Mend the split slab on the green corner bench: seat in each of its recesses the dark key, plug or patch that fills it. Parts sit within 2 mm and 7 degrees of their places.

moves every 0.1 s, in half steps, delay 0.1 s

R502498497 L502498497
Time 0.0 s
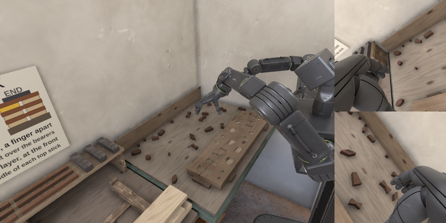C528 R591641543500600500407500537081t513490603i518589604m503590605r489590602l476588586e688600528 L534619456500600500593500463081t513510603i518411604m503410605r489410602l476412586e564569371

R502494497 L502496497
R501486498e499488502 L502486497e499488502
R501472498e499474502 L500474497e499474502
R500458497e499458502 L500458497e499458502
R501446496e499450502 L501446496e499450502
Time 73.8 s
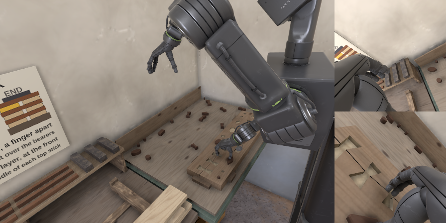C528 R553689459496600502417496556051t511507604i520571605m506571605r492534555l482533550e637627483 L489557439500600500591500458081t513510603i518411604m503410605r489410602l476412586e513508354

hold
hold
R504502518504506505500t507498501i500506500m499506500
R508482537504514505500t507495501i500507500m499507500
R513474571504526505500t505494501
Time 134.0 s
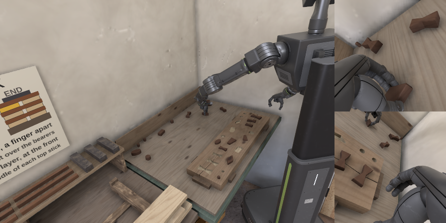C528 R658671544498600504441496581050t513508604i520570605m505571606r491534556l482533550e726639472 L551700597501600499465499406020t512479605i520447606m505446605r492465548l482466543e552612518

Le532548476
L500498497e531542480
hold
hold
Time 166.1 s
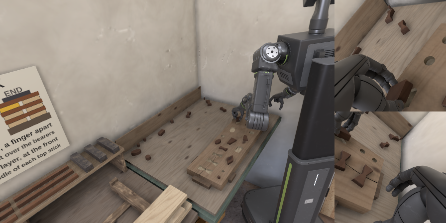C528 R658671544498600504441495581050t513508604i520570605m505571606r491534556l482533550e726639472 L599687546500600501557501418019t513478604i520445605m506447605r492466550l482467545e591635454

L502514494504520501500t501488497
L499516494504518501500r500499499l500499499
L497514498502512501500m499506497l500499499
L497512500
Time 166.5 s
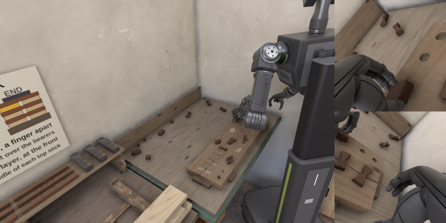C528 R658671544498600504441495581050t513508604i520570605m505571606r491534556l482533550e726639472 L599689545500600503550503413019t513478604i520445605m506447605r492465548l482465543e587633453

L499510502t501487497r499499499
hold
hold
hold
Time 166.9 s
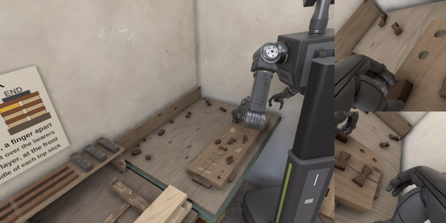C528 R658671544498600504441495581050t513508604i520570605m505571606r491534556l482533550e726639472 L598690545499600503549503413018t513477604i520445605m505448604r491464547l482465543e587633453

hold
Lt501493498i499503499m500503499
L500500500t501500500i500500501m500501500
Lt500501500i500499500m500499500
L502498501t500501500i500498500m500498500
L503492500t500502500i500498500m500497500
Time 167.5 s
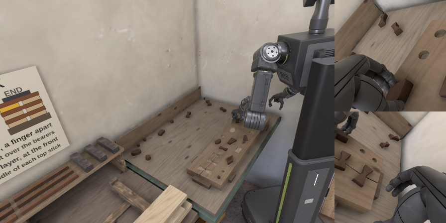C528 R658671544498600504441495581050t513508604i520570605m505571606r491534556l482533550e726639472 L598690545500600503549503413020t513479604i520444606m505448605r491464547l482465543e587633453

L503484500t500503500i500497500m500497500e492498501
L500474500t500509500i500492500m500489500r500500502l500501503
L497470508t500512500i500487500m500485500r500501503
L485476528505500503500m500486500r500501506l501502505
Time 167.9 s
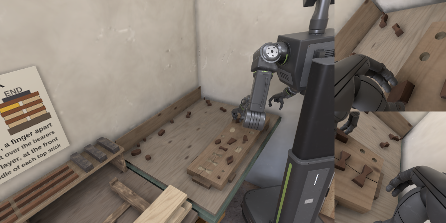C528 R658671544498600504441495581050t513508604i520570605m505571606r491534556l482533550e726639472 L598688545499600503549503413028t513482604i520441605m505443605r491464547l482465543e586633453

L474488550508500506500l500500503
L475496546t500502500
L486498527505500503500r500500502l500500501
L497500508l500500501
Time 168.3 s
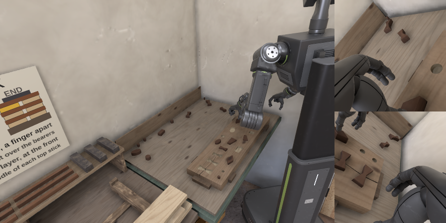C528 R658671544498600504441495581050t513508604i520570605m505571606r491534556l482533550e726639472 L595686552497600506549506413050t513492604i520430605m505430605r491465553l481466548e584634457

hold
Lr500500501
Ll501500501
hold
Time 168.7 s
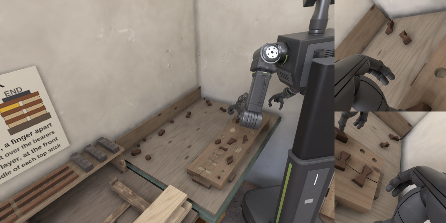C528 R658671544498600504441495581050t513508604i520570605m505571606r491534556l482533550e726639472 L594686553497600507549507413050t513492604i520430605m505429605r491466554l481466549e584635458

Lr500501501
L499504502l500501501
L500510503497500500500
L499518502
L500524500
L500530497l501500500
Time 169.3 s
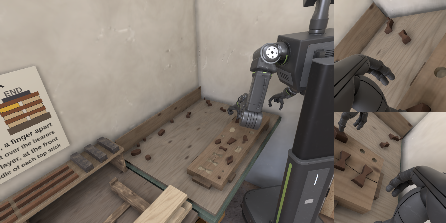C528 R658671544498600504441495581050t513508604i520570605m505571606r491534556l482533550e726639472 L594687553496600506549507413050t512492604i520430605m505429605r491467556l482467550e585635458

L500534497
L498532499
Lt501502501
Lt501502501
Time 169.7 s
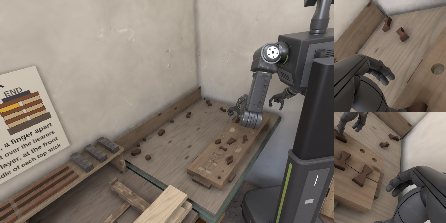C528 R659671543497600504441495581050t513508604i520570605m505571606r491534556l482533550e726639472 L595689553497600505549506413049t512491604i520430605m505429605r491467556l482467550e585635459

hold
Lt501503501
hold
L497520515t501508501i500495500m500495501
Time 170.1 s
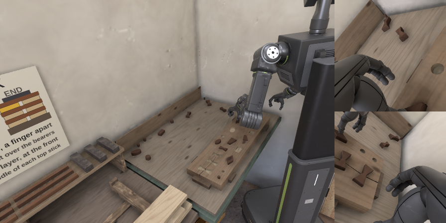C528 R658671543497600504441495581050t513508604i520570605m505571606r491534556l482533550e726639472 L594689553498600504549505413049t512491604i520430605m505429605r491467556l482467550e584636459

L493520544502502501500t501515500i500489500m500489501
L489520578502506501500t501519499i500488500m500488500e492522570
L486520606500508500500t504515498e489524595
L486514623502508501500t509505500e490522611
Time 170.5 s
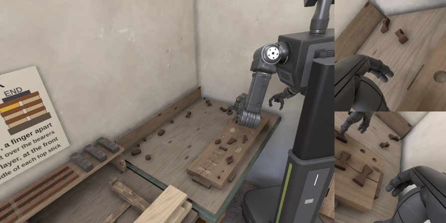C528 R658671543498600504441495581050t513508604i520570605m505571606r491534556l482533550e726639472 L594690558498600503547504412076t506509603i520420606m505420606r491467556l482467550e584637465

L486506630502510501500t509495503
L487500628500510500500t502492503
L487498626498510499500t498492502
L487498621498510499500t497493501
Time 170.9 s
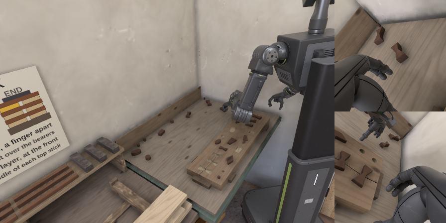C528 R658671544498600504442496581050t513508604i520570605m505571606r491534556l482533550e726639472 L591692580498600502542503410081t516512603i520417605m505417605r491467556l482467550e582641484

L488500620498510499500t498496501
L488504607498508499500
L490508589498508499500
L494508560
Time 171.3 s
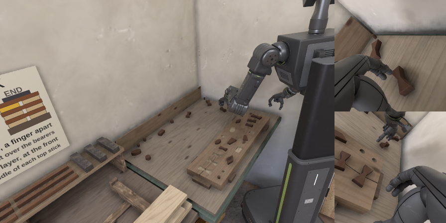C528 R658671544498600504442496581050t513508604i520570605m505571606r491534556l482533550e726639472 L589693600499600500537501407076t513505605i520417605m505417605r491467556l482467550e583640504

L498504530
hold
hold
hold
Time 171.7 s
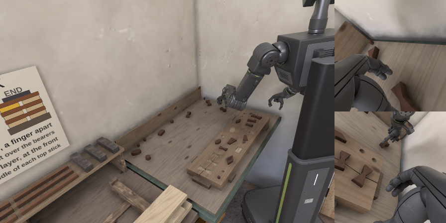C528 R658671544498600504441496581050t513508604i520570605m505571606r491534556l482533550e726639471 L588694608500600500535500406076t513505605i520417605m505417605r491467556l482467550e585638512

hold
hold
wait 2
L501500496
hold
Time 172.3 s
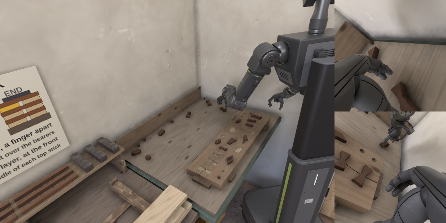C528 R658671544498600504441496581050t513508604i520570605m505571606r491534556l482533550e726639472 L588694608500600500535500406076t513505605i520417605m505417605r491467556l482467550e585638512

hold
L501498498
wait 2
L502516497t500497500i499505500m500506500
L501530496
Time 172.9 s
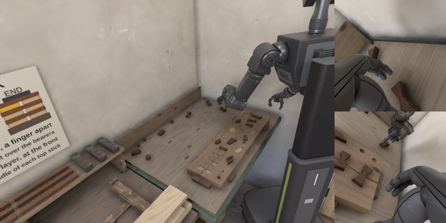C528 R658671544498600504441496581050t513508604i520570605m505571606r491534556l482533550e726639472 L588694607500600500535500406075t513505605i520417605m505417605r491467556l482467550e585638512

L501534496t500497499i500505500
L501524498501500498500t500497499i500504500m500505500
Lt500497500i500505500m500505500
Lt500495500m500505500
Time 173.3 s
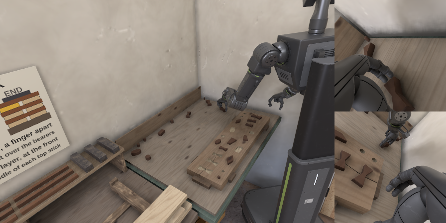C528 R658671544498600504441496581050t513508604i520570605m505571606r491534556l482533550e726639472 L589699607500600500535500406064t513500604i520424605m505424605r491467556l482467550e586638512

Lt500494500i500505500m500505500
Li500505500m500505500
Lt500495500i500505500m500505500
Lt500499500i500505500m500505500
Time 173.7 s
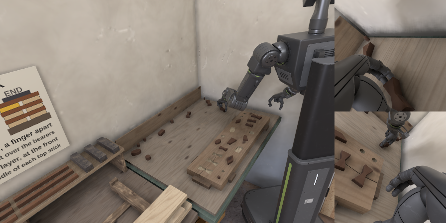C528 R658671544498600504441496581050t513508604i520570605m505571606r491534556l482533550e726639472 L589700607500600500535500406054t513495604i520429605m505429605r491467556l482467550e586638512

Lt500497500i500501500m500501500
Lt500490500i500503500m500502500r500500499l500500499
L502484494t501483499i500504499m500504499r500500497l500500498
L507456487t501482499i500506500m500507499
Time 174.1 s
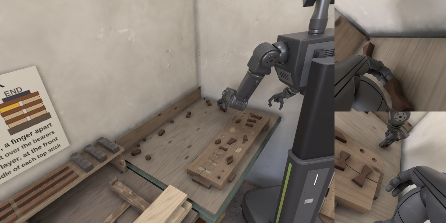C528 R658671544498600504441496581050t513508604i520570605m505571606r491534556l482533550e726639472 L589700607500600500535500406052t513495604i520430605m505430605r491467555l482467550e586638512

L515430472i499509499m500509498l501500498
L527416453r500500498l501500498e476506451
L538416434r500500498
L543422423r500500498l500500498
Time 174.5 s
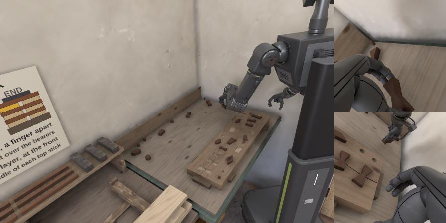C528 R658671544498600504441496581050t513508604i520570605m505571606r491534556l482533550e726639472 L591690604500600501535501406050t513493605i520430605m505430605r491467553l482467547e584639507

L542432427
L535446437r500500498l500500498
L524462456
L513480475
